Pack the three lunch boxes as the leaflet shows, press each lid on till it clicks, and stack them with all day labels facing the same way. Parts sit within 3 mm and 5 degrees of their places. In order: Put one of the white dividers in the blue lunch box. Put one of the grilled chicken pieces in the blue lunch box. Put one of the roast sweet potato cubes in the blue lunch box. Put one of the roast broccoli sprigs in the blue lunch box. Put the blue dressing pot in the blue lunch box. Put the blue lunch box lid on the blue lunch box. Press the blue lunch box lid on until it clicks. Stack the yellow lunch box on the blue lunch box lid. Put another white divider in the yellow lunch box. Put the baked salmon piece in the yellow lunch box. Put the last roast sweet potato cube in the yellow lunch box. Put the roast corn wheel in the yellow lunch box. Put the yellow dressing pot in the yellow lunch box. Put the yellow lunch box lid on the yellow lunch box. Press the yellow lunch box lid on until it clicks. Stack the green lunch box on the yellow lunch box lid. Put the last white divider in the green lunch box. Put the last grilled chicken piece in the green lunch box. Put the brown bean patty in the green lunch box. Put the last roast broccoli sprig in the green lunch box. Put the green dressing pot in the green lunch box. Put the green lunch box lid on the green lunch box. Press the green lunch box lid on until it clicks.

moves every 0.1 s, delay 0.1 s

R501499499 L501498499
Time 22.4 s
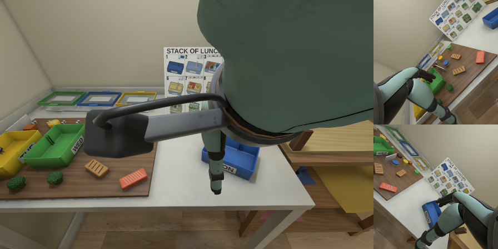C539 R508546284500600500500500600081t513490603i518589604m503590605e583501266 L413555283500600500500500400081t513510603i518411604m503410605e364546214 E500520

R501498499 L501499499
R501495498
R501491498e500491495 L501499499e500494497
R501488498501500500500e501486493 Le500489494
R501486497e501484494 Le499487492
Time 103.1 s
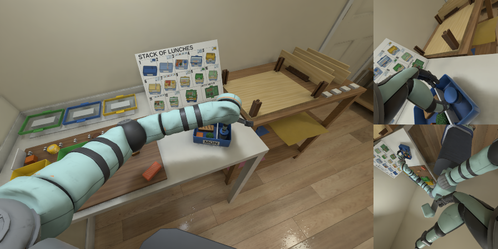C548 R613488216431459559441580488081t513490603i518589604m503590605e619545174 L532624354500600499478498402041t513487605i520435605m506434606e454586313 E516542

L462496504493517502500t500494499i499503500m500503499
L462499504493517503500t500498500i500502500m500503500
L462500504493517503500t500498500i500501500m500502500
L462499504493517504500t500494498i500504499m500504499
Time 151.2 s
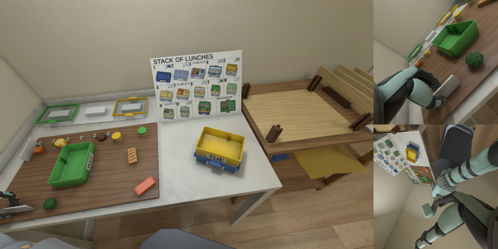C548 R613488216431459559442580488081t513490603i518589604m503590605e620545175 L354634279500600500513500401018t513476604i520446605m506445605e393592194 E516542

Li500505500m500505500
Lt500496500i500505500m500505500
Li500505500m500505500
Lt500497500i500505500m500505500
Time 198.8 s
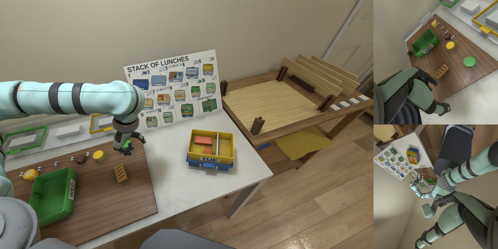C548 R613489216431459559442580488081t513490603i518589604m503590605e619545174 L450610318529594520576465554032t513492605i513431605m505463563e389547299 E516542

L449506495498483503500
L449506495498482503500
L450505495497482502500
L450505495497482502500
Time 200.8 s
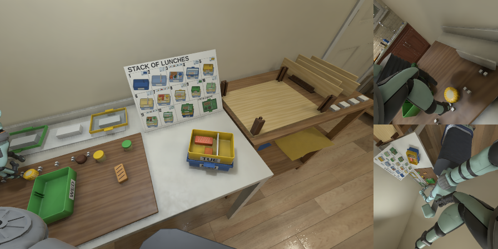C548 R613488216431459559442580488081t513490603i518589604m503590605e620545174 L346626309496599514469486594031t513491604i513431605m505463563e374541274 E516542

hold
L501499499
hold
L500498499
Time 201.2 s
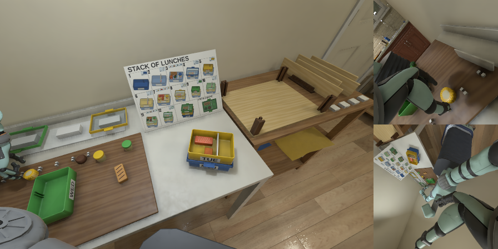C548 R613488216431459559442580488081t513490603i518589604m503590605e620545174 L345628310495599513468486594031t513491604i513431605m505463563e374543275 E516542

hold
hold
L501498499
hold
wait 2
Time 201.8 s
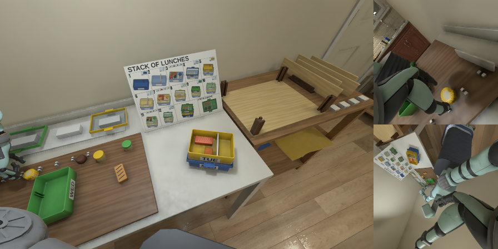C548 R613488216431459559442580488081t513490603i518589604m503590605e620545174 L345627309495599513468486594031t513491604i513431605m505463563e374543275 E516542

L500507500
L500515500
L501518499
L500517499
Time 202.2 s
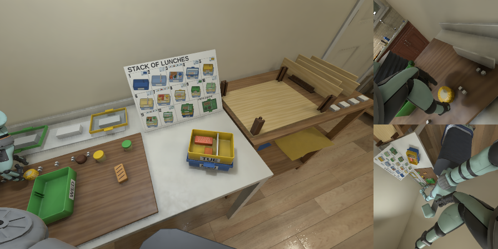C548 R613489216431459559442580488081t513490603i518589604m503590605e620545174 L345632310495599513468486594031t513491604i513431605m505463563e374545276 E516542

L500514499
L500510499
L500504500
hold
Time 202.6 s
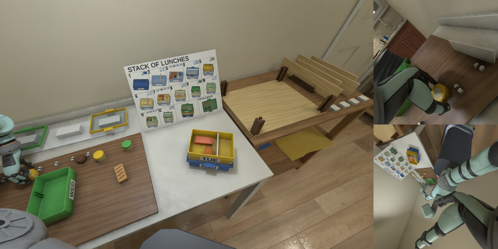C548 R613488216431459559442580488081t513490603i518589604m503590605e620545174 L345638309495599513468486594031t513491604i513431605m505463563e374550277 E516542

hold
Lt500497500i500502500
Lt500492500i500508500
L500499499t500498500i500503500m500500499
Lt500494500i500505500
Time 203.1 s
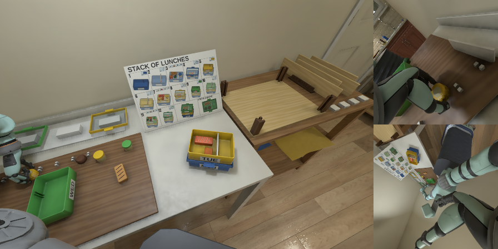C548 R613488216431459559442580488081t513490603i518589604m503590605e620545174 L345638310495599513468486594025t513487604i513435606m505463563e374550278 E516542

Lt500499500
Lt500496500i500506500
Lt500496500i500503500
Lt500498500
Lt500494499i501507499m500500499
Lt500489498i501512497m500500497
Lt500488498i501513497
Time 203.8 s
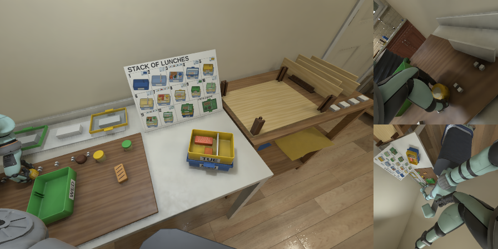C548 R613488216431459559442580488081t513490603i518589604m503590605e620545174 L345638310495599513468486594021t513484605i513438606m505463562e374550278 E516542

Lt501487497i502514497m500500497
Li502513497m500500497
hold
Lm500500497
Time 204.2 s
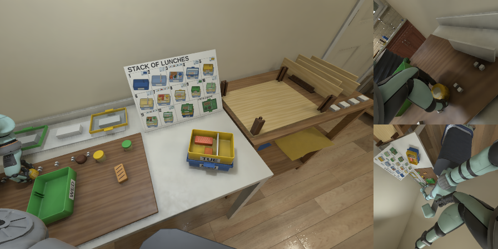C548 R613488216431459559442580488081t513490603i518589604m503590605e620545174 L345638310495599513468486594020t513484604i513439605m505463558e374550278 E516542

L500497499
L500489499
L501479498t501487498m500500498
L503474490
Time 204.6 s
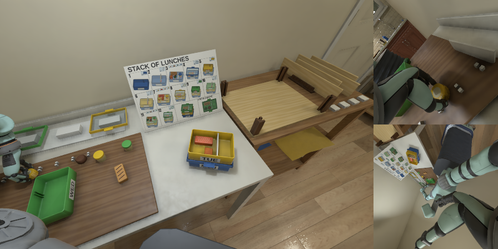C548 R613488216431459559442580488081t513490603i518589604m503590605e620545174 L345637309495599513468486594020t513483604i513439605m505463555e374549277 E516542

L506474481
L510482472m500499499
L512491468
L510497471
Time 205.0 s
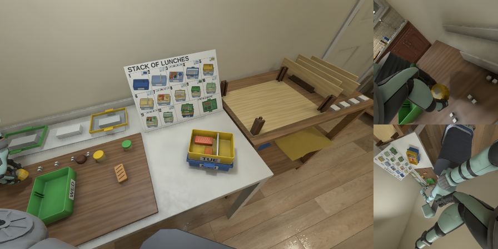C548 R613488216431459559442580488081t513490603i518589604m503590605e620545174 L348627303495599514468485594020t513484604i513439605m505463554e373537270 E516542

L507499478
L504499487
hold
hold
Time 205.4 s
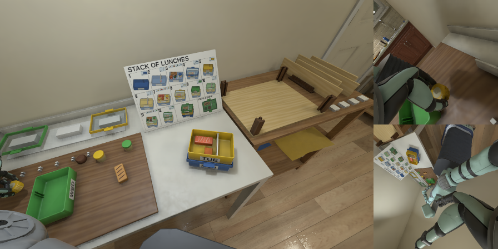C548 R613489216431459559442580488081t513490603i518589604m503590605e620545174 L351627293495599514468485594020t513484604i513439605m505462553e374530266 E516542

hold
hold
B500500501
B499495508
B496486522
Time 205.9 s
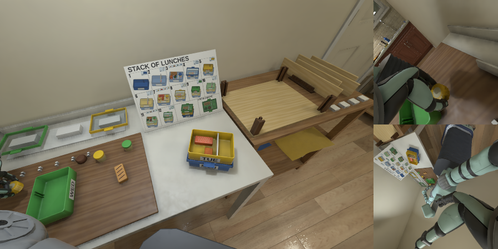C548 R613488216431459559442580488081t513490603i518589604m503590605e620545174 L351627293495599513468486594020t513484604i513439605m505462553e374530266 E516542

B494477538
B493469551
B492462561
B491458567
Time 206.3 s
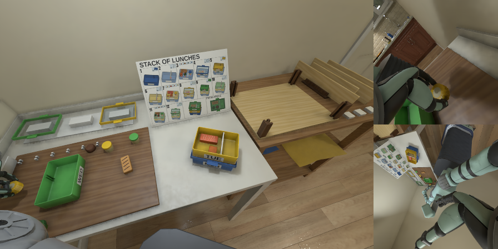C548 R614488216431459559442580488081t513490603i518589604m503590605e621545173 L352627293495599513468486594020t513484604i513439605m505462553e375529265 E516542

B491458569
B491459566
B492463560
B493470550
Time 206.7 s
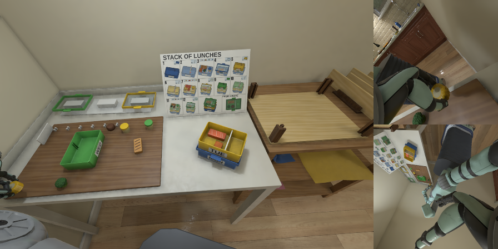C548 R613489216431459559441580488081t513490603i518589604m503590605e619545175 L351627293495599513468486594020t513484604i513439605m505462553e373530266 E516542

B495478536
B497487520
Lt502487497m500500499
hold
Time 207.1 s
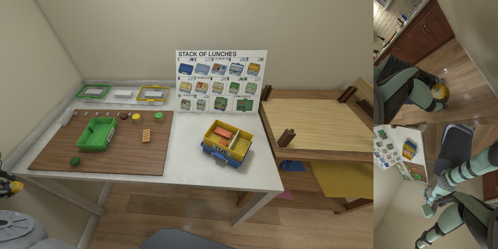C548 R613489216431458559441580488081t513490603i518589604m503590605e618545175 L350626294495599514468485594020t513484604i513439605m505462553e372530267 E516542

hold
hold
hold
hold
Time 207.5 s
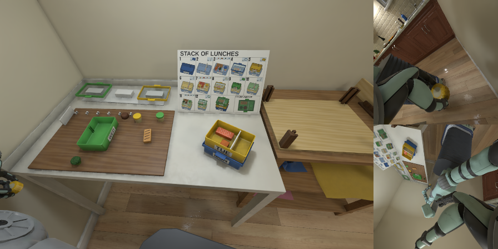C548 R613488216431459559442580487081t513490603i518589604m503590605e620545174 L351627293495599513468486594020t514483604i513439605m505462552e374530265 E516542

hold
hold
hold
L507493502500498500500
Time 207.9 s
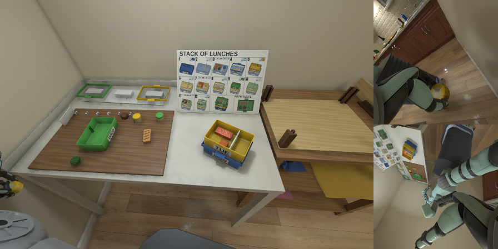C548 R613489216431459559442580488081t513490603i518589604m503590605e619545174 L351627293495599513468486594020t514483604i513439605m505462552e374530266 E516542

L518486504500495500500
L532487507500492500500
L543491511500489500500
L549494513500488499500
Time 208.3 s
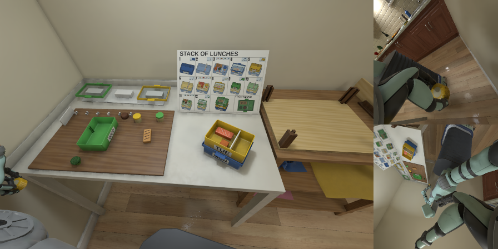C548 R613488216431459559442580488081t513490603i518589604m503590605e620545174 L359623295494599513461486591020t514483604i513439605m505462552e375527264 E516542

L551495513500488499500
L552494513500488499500
L552494513500487499500
L552494513500487499500
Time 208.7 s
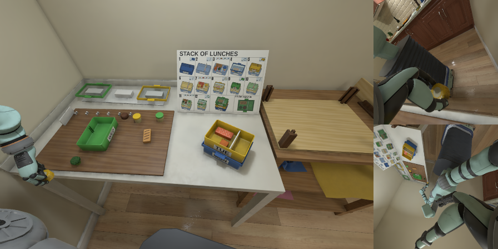C548 R613489216431459559442580488081t513490603i518589604m503590605e620545174 L381621301491599512446485583020t514483604i513439605m505462552e375525264 E516542

L553494514500488499500
L553494514500488499500
L552494514500488499500
L552494514500487498500
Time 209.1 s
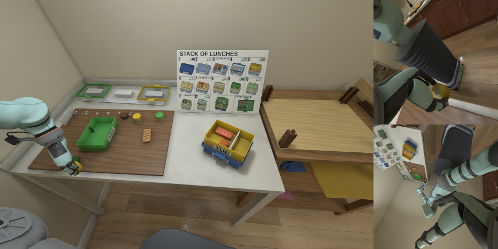C548 R613489216431459559442580488081t513490603i518589604m503590605e619545174 L403619307489599510431485571020t514483604i513439605m505462552e375529268 E516542

L552494513500487498500
L553494513500488499500
L553494514500488499500
L553494514501487499500
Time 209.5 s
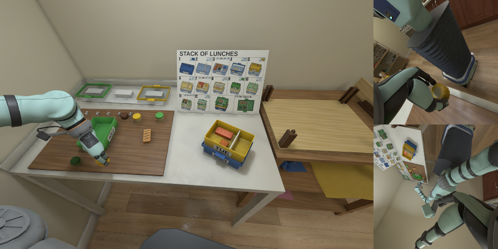C548 R613489216431459559442580488081t513490603i518589604m503590605e619545174 L426617313488599507419486557020t514483604i513439605m505462552e375537275 E516542

L552494513501487499500
L552494513500488499500e516521531
L553494513500488499500
L553494514501488499500
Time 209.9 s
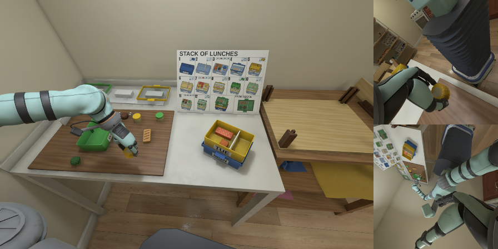C548 R613489216431459559442580488081t513490603i518589604m503590605e619545174 L449615319487599505410486541020t514483604i513439605m505462552e380547287 E516542

L552494514501488499500
L552493513501487499500
L552493513501487499500
L552494513501488499500
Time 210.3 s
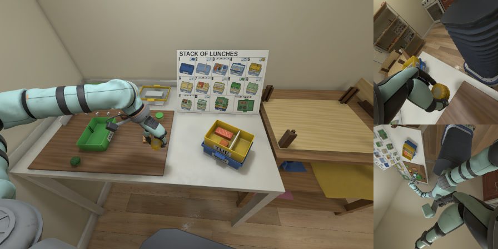C548 R613489216431459559442580488081t513490603i518589604m503590605e619545174 L472613325486599503404486524020t514483604i513439605m505462552e391555301 E516542

L552494513500488499500
L552494513501488499500
L552494513501487499500t500487497
L551494513501487499500
